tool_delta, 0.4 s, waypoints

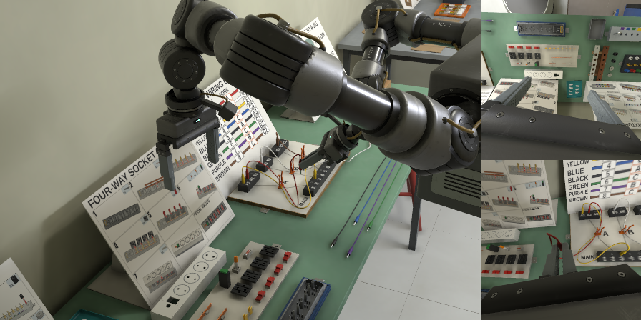R 133 814 1415, -73 64 21, 28 0 96, 8. L -117 569 983, 0 100 0, -62 0 -78, 110. Base. Camera 998, -2 49 87, 100 5 0

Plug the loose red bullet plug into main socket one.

R442612550485500513492 L500499500 B500500500
